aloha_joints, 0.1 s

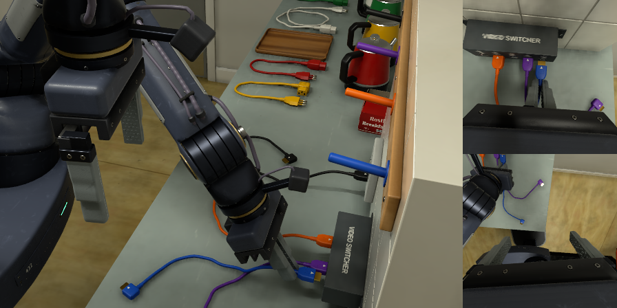R joints -14 9 7 85 -20 93 21, 402 -194 344, 0 0 -100, 0 -100 0, 110. L joints -40 57 -15 85 -37 24 50, 585 -67 69, 50 -9 -86, -18 -98 0, 6. Torso joints 531. Camera 561 -557 648, -10 79 -60, 99 12 0
[-0.701, 1.003, -0.263, 1.479, -0.643, 0.422, 0.875, 0.05, -0.239, 0.150, 0.127, 1.492, -0.345, 1.628, 0.368, 1.00, 0.531]

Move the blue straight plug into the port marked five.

[-0.704, 1.020, -0.269, 1.476, -0.645, 0.407, 0.885, 0.00, -0.239, 0.150, 0.127, 1.492, -0.345, 1.628, 0.368, 1.00, 0.531]
